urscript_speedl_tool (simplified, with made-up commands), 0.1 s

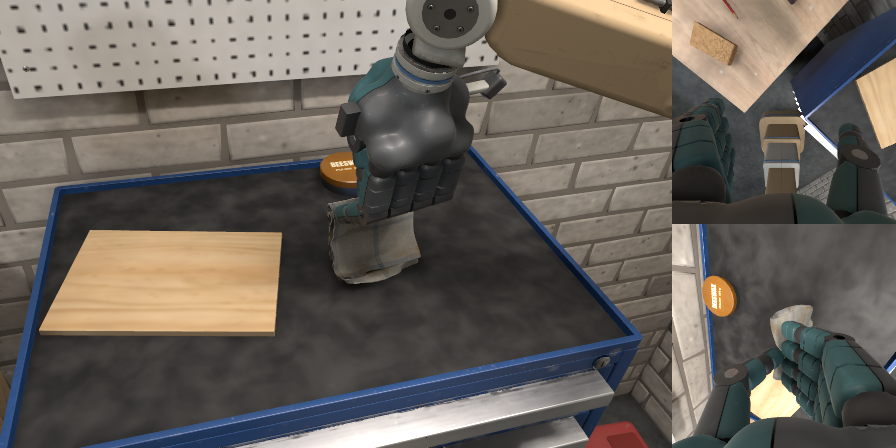R 63 378 555, -14 95 27, 44 31 -85, 0, tips 0 -14 181, 43 7 184, 14 7 184, -14 7 184, -43 7 184. L -354 323 238, 0 100 0, 50 0 87, 156, tips 0 97 180, 43 -93 183, 14 -93 183, -14 -93 183, -43 -93 183. Camera 1456, 2 61 79, 100 -4 0

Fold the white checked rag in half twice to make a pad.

right: speedl(in_tool([-0.014, -0.142, 0.151, -0.43, -0.01, -0.18]), a=5)
right: rq_move(255)
right: set_thumb([0.000, 0.000, 0.000])
right: set_index([0.000, 0.000, 0.000])
right: set_middle([0.000, 0.000, 0.000])
right: set_ring([0.000, 0.000, 0.000])
right: set_little([0.000, 0.000, 0.000])
left: speedl(in_tool([0.004, -0.005, 0.000, 0.00, 0.00, 0.00]), a=5)
left: rq_move(0)
left: set_thumb([0.000, 0.000, 0.000])
left: set_index([0.000, 0.000, 0.000])
left: set_middle([0.000, 0.000, 0.000])
left: set_ring([0.000, 0.000, 0.000])
left: set_little([0.000, 0.000, 0.000])
